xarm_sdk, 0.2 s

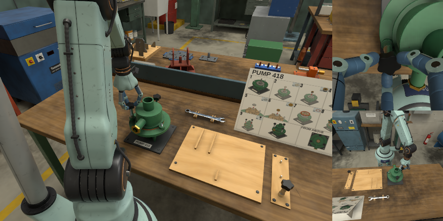R 343 181 167, 1 -2 -100, -44 -90 1, 28, tips 0 -22 145, 19 12 146, -20 10 146. Base. Camera -199 -261 653, 71 35 -61, 43 -90 -2
arm.set_servo_cartesian([343.4, 180.6, 167.0, 179.5, -1.2, -26.1])
arm.set_gripper_position(170)
arm.move_thumb(0.0, -21.7, 145.3)
arm.move_index(19.3, 11.7, 145.6)
arm.move_middle(-19.9, 10.2, 145.8)
base.move(0.0, 0.0, 0.0)

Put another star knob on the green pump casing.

arm.set_servo_cartesian([344.1, 181.1, 167.0, 179.5, -1.2, -42.6])
arm.set_gripper_position(82)
arm.move_thumb(1.0, -10.3, 141.1)
arm.move_index(0.3, 1.7, 135.6)
arm.move_middle(-5.9, 5.2, 139.8)
